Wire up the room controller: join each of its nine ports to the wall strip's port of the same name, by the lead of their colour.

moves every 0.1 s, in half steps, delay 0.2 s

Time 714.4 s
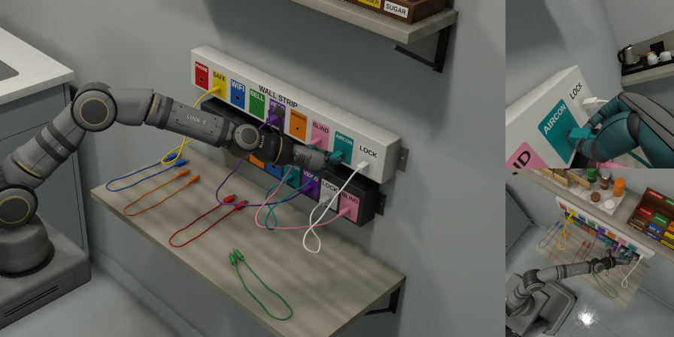C534 R553716588568534565567506426004t512529604i513552605m506538553e428680572

R504494507t503511497
Rt502511497
hold
hold
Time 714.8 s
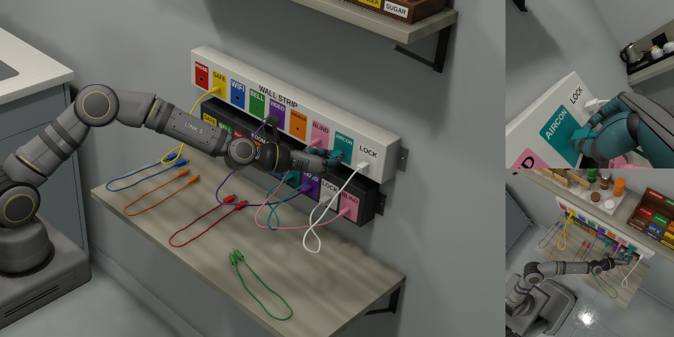C534 R553715589571518568568507427004t512529604i513552605m506538552e427684582

R504498507502500500500t502515495i502485495
R507496511t504525489i505475489m500499501
R507496515502500502500t505531484i506469483
R510496518502500502500
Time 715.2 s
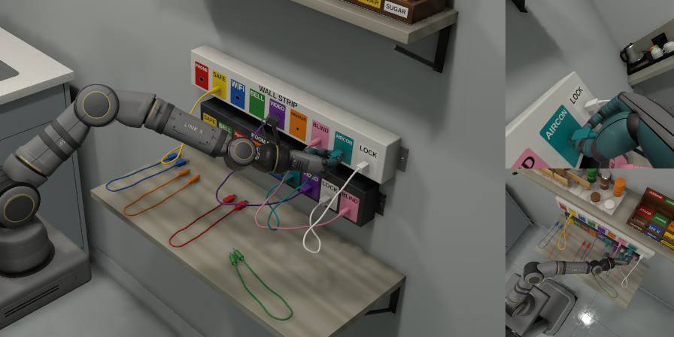C534 R553715589571518568568507427003t511529604i513552605m506538552e427684582

Rt506531484
Ri506469483
hold
hold
